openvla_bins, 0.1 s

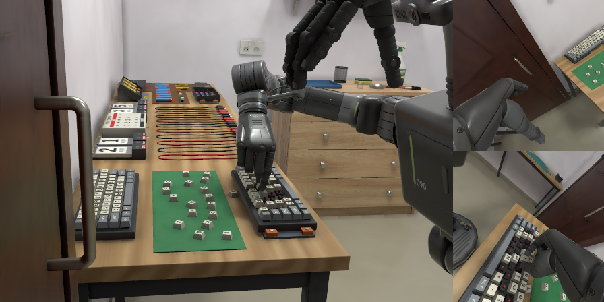R 71 61 973, -4 96 28, 11 29 -95, 4, tips 15 33 125, 16 61 126, 7 44 68, -10 41 60, -22 40 55. L 130 -81 522, -4 96 29, 99 -1 17, 96, tips 15 12 123, 21 -106 124, 4 -106 125, -13 -107 122, -28 -104 102. Base. Camera 387, 4 -96 -29

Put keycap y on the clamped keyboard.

128 128 128 128 128 128 21 128 127 128 128 130 128 128 128 128 128 128 128 128 128 128 128 128 128 128 128 128 255 128 128 128 128 128 128 128 128 128 128 128 128 128 128 128 128 128 128
